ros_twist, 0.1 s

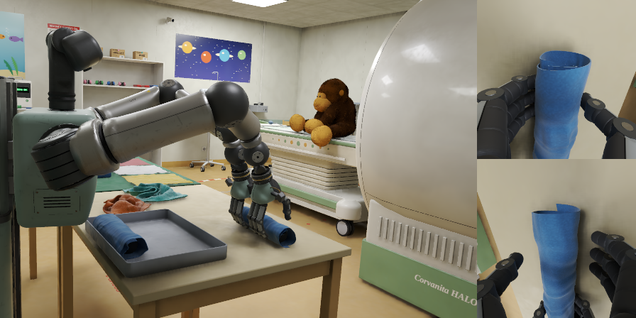R 650 -43 859, 35 8 -93, -91 -20 -36, 88, tips 0 -54 145, 23 52 147, 0 52 146, -23 52 146. L 630 97 835, 29 7 -95, 93 20 30, 50, tips 0 37 145, 23 -25 146, 0 -31 147, -23 -31 147. Base. Camera 109 -1158 1233, 34 93 -15, 94 -34 5

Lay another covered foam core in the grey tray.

right_twist: {linear: {x: 0.018, y: 0.000, z: -0.062}, angular: {x: -0.03, y: 0.12, z: 0.01}}
right_gripper: {position: 0.087}
right_thumb: {thumb_x: 0.000, thumb_y: 0.000, thumb_z: 0.000}
right_index: {index_x: 0.000, index_y: 0.000, index_z: 0.000}
right_middle: {middle_x: 0.000, middle_y: 0.000, middle_z: 0.000}
right_ring: {ring_x: 0.000, ring_y: 0.000, ring_z: 0.000}
left_twist: {linear: {x: 0.000, y: 0.000, z: 0.000}, angular: {x: 0.00, y: 0.00, z: 0.00}}
left_gripper: {position: 0.036}
left_thumb: {thumb_x: 0.000, thumb_y: 0.000, thumb_z: 0.000}
left_index: {index_x: 0.000, index_y: 0.000, index_z: 0.000}
left_middle: {middle_x: 0.000, middle_y: 0.000, middle_z: 0.000}
left_ring: {ring_x: 0.000, ring_y: 0.000, ring_z: 0.000}
cmd_vel: {linear: {x: 0.000, y: 0.000}, angular: {z: 0.00}}
